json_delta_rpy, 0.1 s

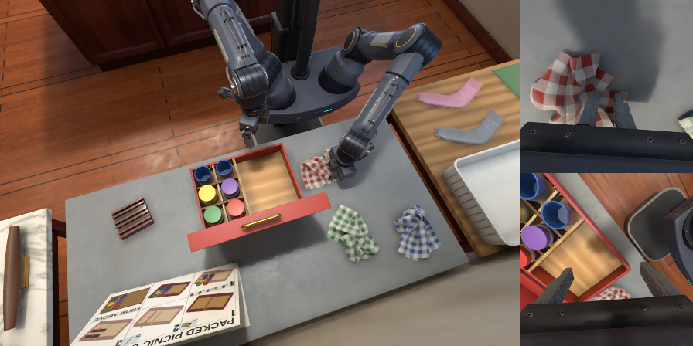R 331 -318 1011, 0 1 -100, -82 57 1, 100. L 481 -54 815, 0 0 -100, 100 1 0, 21. Base. Camera 759 -421 1730, -37 10 -93, 29 96 -2

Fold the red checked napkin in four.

{"left": {"position": {"x": -0.8, "y": -0.9, "z": 0.1}, "grip": 0.12}}
